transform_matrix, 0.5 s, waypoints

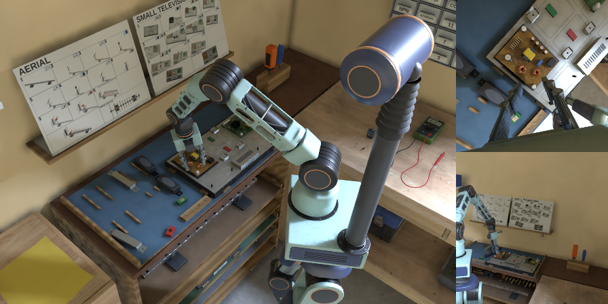R 451 -287 96, -11 -18 -98, -90 -41 18, 52. Base. Camera 173 936 1299, 9 -73 -68, -99 -14 1
matrix: 0.431 -0.896 -0.110 0.451 -0.894 -0.408 -0.183 -0.287 0.119 0.177 -0.977 0.096; gripper: 0.052
base: 0.000 0.000 0.000

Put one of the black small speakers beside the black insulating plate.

matrix: 0.830 -0.558 0.005 0.546 -0.558 -0.830 -0.003 -0.231 0.005 -0.001 -1.000 0.084
